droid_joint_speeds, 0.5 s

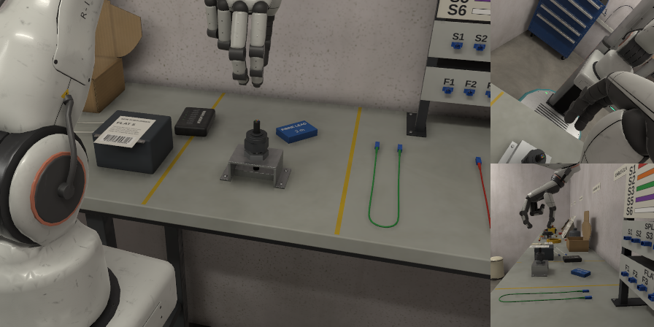R joints 5 31 75 -64 144 112, 547 -92 1081, 0 0 -100, -100 -9 0, 64, tips 21 23 176, 33 109 178, 9 109 178, -14 57 94, -30 56 84. Torso joints 539. Camera -302 -378 1418, 81 29 -51, 34 -94 0

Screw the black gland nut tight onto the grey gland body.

done
